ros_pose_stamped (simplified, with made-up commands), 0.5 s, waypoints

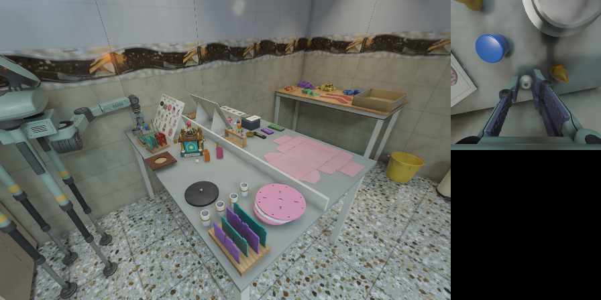R 685 435 23, 3 11 -99, -98 20 0, 23. Base. Camera 462 -1289 663, 46 73 -51, 83 -56 -4
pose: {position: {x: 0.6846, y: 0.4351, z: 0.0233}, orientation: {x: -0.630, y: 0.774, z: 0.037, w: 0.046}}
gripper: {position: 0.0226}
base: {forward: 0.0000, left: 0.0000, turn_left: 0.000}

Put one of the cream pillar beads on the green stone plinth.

pose: {position: {x: 0.6832, y: 0.4308, z: 0.0939}, orientation: {x: -0.627, y: 0.777, z: 0.036, w: 0.046}}
gripper: {position: 0.0136}
